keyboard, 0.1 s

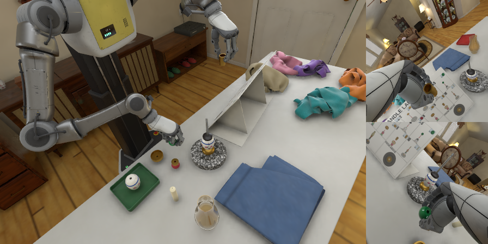R -121 620 517, 0 100 0, 94 0 -34, 30, tips 14 24 134, 26 70 136, 6 72 136, -11 47 60. L 112 348 690, 0 100 0, -66 0 75, 20, tips 16 -32 134, 26 -70 135, 7 -67 135, -11 -47 60. Camera 1492, -9 70 71, 99 12 0

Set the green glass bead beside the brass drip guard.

R> f14 x15 L> x15
